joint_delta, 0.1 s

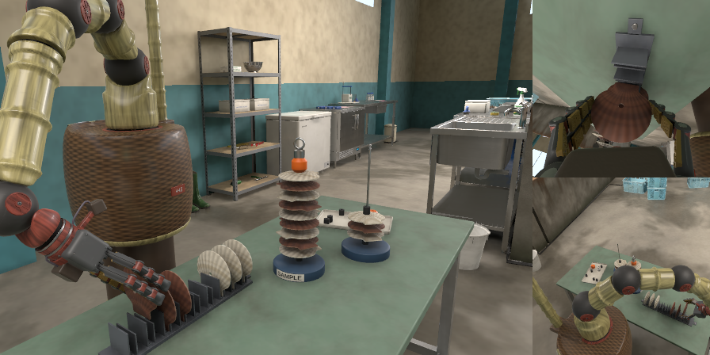R joints 59 55 35 56 37 67 8, 456 -409 112, 28 62 -73, -96 13 -25, 103. Torso joints 373. Base. Camera 986 -879 490, -46 85 -24, 88 47 -2

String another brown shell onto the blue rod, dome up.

R498436497539492526520491 B500500500
